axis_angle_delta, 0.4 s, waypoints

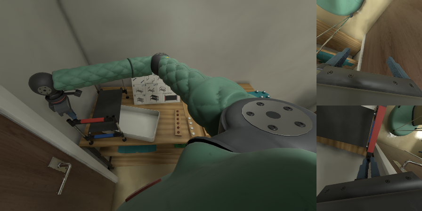R 674 71 1135, 0 0 -100, -100 8 0, 10. L 155 300 696, 49 -6 -87, 21 98 5, 110. Base. Head -38 50. Camera 118 -45 1654, 50 -40 -77, -62 -79 0

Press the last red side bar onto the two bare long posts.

right position: 2.0 3.3 -0.4; rotation: -0.01 -0.03 1.00 15.0; gripper: 0.0
left position: 0.0 0.0 0.0
base: 0.0 0.0 0.0
head: 0.1 0.0
